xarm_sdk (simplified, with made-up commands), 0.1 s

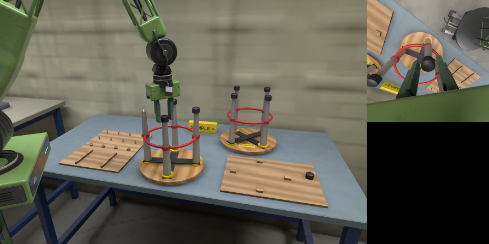R 614 2 251, 0 0 -100, -97 -25 0, 38. Base. Camera 422 -827 584, 28 89 -37, 95 -31 -2
arm.set_servo_cartesian([614.2, 1.5, 251.2, -180.0, 0.0, -75.6])
arm.set_gripper_position(310)
base.move(0.0, 0.0, 0.0)

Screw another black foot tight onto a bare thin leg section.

arm.set_servo_cartesian([614.2, 1.6, 251.2, -180.0, 0.0, -56.1])
base.move(0.2, -0.1, 0.0)
